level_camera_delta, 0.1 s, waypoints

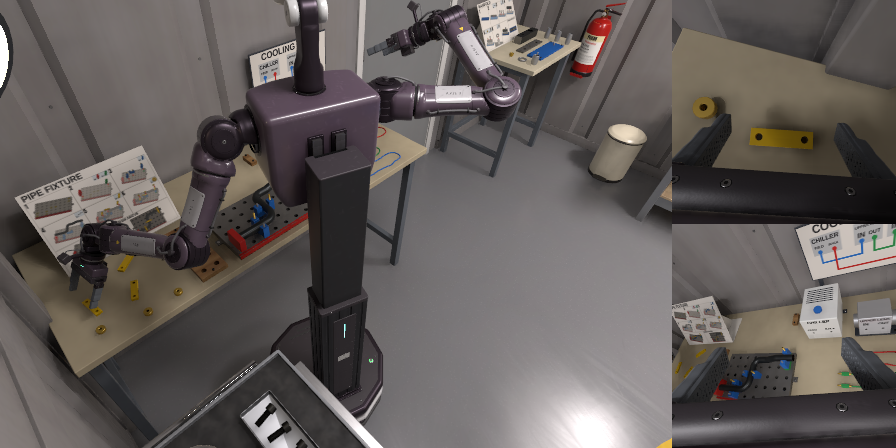R 144 559 1384, -81 50 30, 50 33 80, 110. L -771 1055 759, -34 82 -46, -81 0 59, 100. Base. Camera 1126, 0 70 71, 100 0 0

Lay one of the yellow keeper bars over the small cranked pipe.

R500500500500500500500 L500540500500498500500 B499500500
